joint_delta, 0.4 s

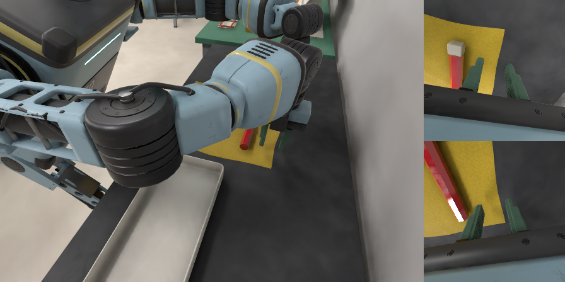R joints 129 16 -96 72 -83 89 -27, 601 -81 34, 0 0 -100, 99 -14 0, 36. L joints 123 17 -85 65 89 -95 -51, 632 112 41, 1 -1 -100, 99 -15 1, 36. Torso joints 332. Camera 522 -500 444, -11 69 -71, 98 17 1

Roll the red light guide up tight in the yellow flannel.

R477503490506484477502500 L483505481515496529509500 T499
